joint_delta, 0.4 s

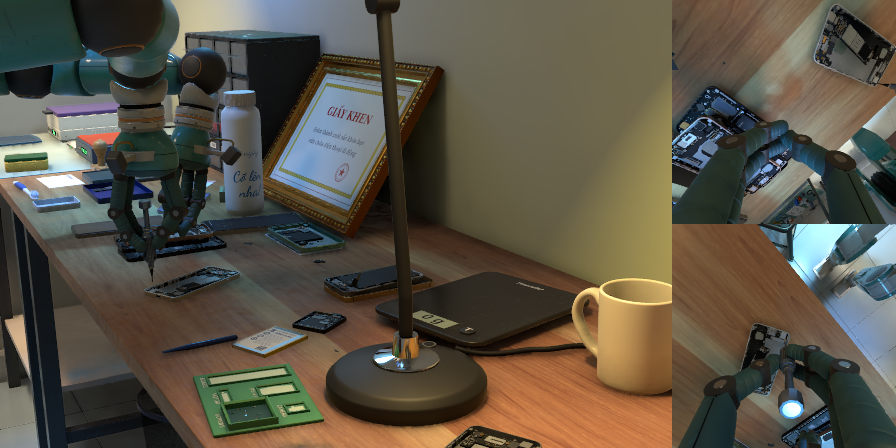R joints 118 53 -90 107 95 -76 -62, 474 -79 75, 0 0 -100, -76 65 0, 4, tips 0 -11 144, 12 10 146, -12 11 146. L joints 100 38 -64 66 -84 96 -89, 552 70 52, -28 -13 -95, -70 -65 30, 0, tips 0 5 145, 12 -3 147, -12 -5 146. Torso joints 383. Base. Camera 172 -1256 391, 43 87 -25, 90 -45 -2

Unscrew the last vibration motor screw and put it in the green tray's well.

R508501489503506509975496t500520490i500485493m500480490 L500499500499500500500500t500498500i500502499m500501499 B500500500
